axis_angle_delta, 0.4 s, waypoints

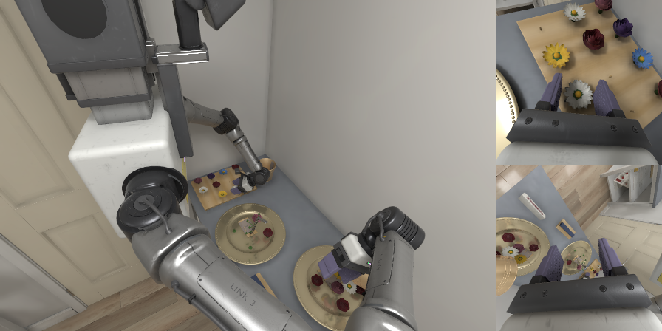R 413 -332 409, -58 2 -82, -81 11 58, 60. L 286 344 44, -77 28 -58, 34 94 0, 53. Base. Camera 151 -542 975, 17 73 -66, 97 -23 0

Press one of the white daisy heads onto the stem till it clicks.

right position: 0.0 0.0 0.0
left position: 0.1 0.0 -0.5; rotation: 0.04 0.00 -1.00 0.5
base: 0.0 0.0 0.0
